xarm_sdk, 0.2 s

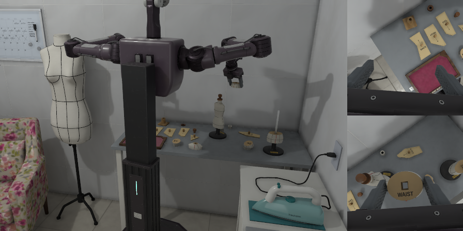R 491 -339 396, 46 -15 -88, -32 -95 0, 66. L 401 331 392, 35 -15 -92, -43 -90 -1, 110. Base. Camera -1254 -682 816, 86 38 -34, 40 -92 0
right.set_servo_cartesian([491.0, -339.4, 395.8, -179.8, -28.9, -19.0])
right.set_gripper_position(508)
left.set_servo_cartesian([400.6, 331.1, 392.4, -179.2, -22.4, -25.8])
left.set_gripper_position(850)
base.move(0.0, 0.0, 0.0)

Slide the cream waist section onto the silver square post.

right.set_servo_cartesian([490.9, -338.6, 396.2, -179.9, -28.9, -18.9])
right.set_gripper_position(481)
left.set_servo_cartesian([400.4, 331.9, 392.2, -179.3, -22.4, -25.7])
base.move(-10.0, 9.1, -6.4)
